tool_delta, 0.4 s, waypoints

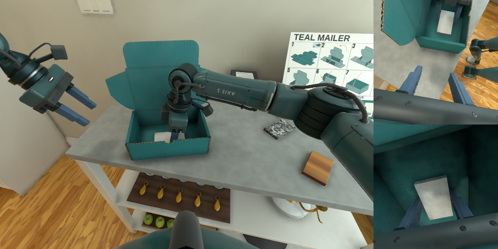R -48 387 371, -20 98 -2, 11 0 -99, 55. L -269 270 348, 48 87 14, 10 10 -99, 56. Base. Head 0 42. Camera 405, 0 67 74, 100 0 0

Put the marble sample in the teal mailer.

R500500501500500500525 L500500500 B500500500 E499500
